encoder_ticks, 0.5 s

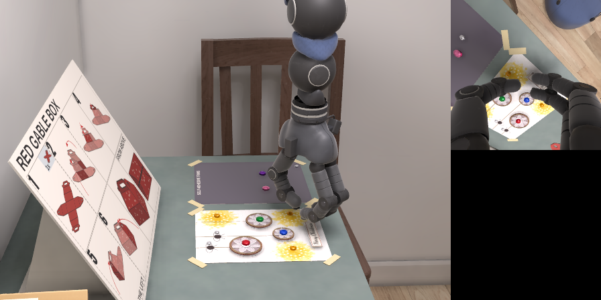R joints -42 126 14 129 -49 1 60, 532 -443 829, 0 0 -100, 3 100 0, 17, tips 0 -21 159, 15 19 160, -15 19 160. Torso joints 640. Base. Camera 1353 211 1426, -63 -66 -42, -73 69 1
1572,3482,2209,3521,1496,2061,2727,17,0,-21,159,15,19,160,-15,19,160,640,0,0,2048

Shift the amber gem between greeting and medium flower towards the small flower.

1584,3449,2199,3511,1475,2058,2940,17,0,-21,159,15,18,160,-15,19,160,640,0,0,2048
